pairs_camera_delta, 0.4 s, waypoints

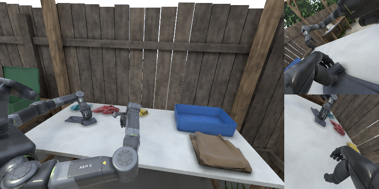R -117 231 879, -4 94 35, -45 -33 83, 58, tips 15 10 124, 21 83 125, 4 83 125, -13 83 122, -28 86 109. L -482 205 1105, 17 98 8, -59 4 81, 37, tips 15 -21 126, 22 -73 127, 3 -73 127, -14 -74 123, -30 -77 112. Base. Camera 641, 4 -94 -35

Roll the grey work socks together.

R: position x=+0 y=+0 z=+0 grip=+1 thumb thumb_x=+0 thumb_y=+0 thumb_z=+0 index index_x=+0 index_y=+0 index_z=+0 middle middle_x=+0 middle_y=+0 middle_z=+0 ring ring_x=+0 ring_y=-1 ring_z=+0 little little_x=+0 little_y=+0 little_z=+0 | L: position x=+5 y=-25 z=-14 rotation rx=+17.3 ry=-4.1 rz=+12.8 grip=+25 thumb thumb_x=+0 thumb_y=+14 thumb_z=-1 index index_x=-1 index_y=-12 index_z=-2 middle middle_x=+1 middle_y=-13 middle_z=-2 ring ring_x=+1 ring_y=-12 ring_z=-2 little little_x=+2 little_y=-12 little_z=-2 | base forward=+0 left=+0 turn_left=+0.0
